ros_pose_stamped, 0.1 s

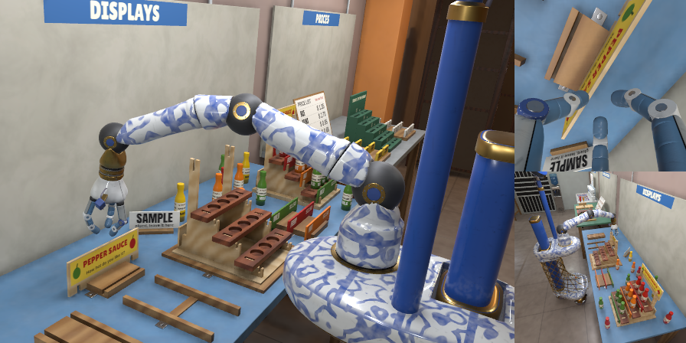R 701 158 144, 14 0 -99, 99 0 14, 30, tips 0 -23 146, 20 11 147, -20 12 146. Base. Camera -145 1007 715, 42 -85 -32, -88 -47 9
pose: {position: {x: 0.7014, y: 0.1579, z: 0.1438}, orientation: {x: 0.705, y: 0.706, z: 0.047, w: 0.050}}
gripper: {position: 0.0299}
thumb: {thumb_x: 0.0000, thumb_y: -0.0232, thumb_z: 0.1463}
index: {index_x: 0.0198, index_y: 0.0112, index_z: 0.1466}
middle: {middle_x: -0.0198, middle_y: 0.0116, middle_z: 0.1465}
base: {forward: 0.0000, left: 0.0000, turn_left: 0.000}

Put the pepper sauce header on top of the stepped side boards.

pose: {position: {x: 0.6998, y: 0.1653, z: 0.1340}, orientation: {x: 0.704, y: 0.706, z: 0.049, w: 0.050}}
gripper: {position: 0.0301}
thumb: {thumb_x: 0.0000, thumb_y: -0.0233, thumb_z: 0.1463}
index: {index_x: 0.0202, index_y: 0.0113, index_z: 0.1463}
middle: {middle_x: -0.0199, middle_y: 0.0116, middle_z: 0.1462}
base: {forward: 0.0000, left: 0.0001, turn_left: 0.000}
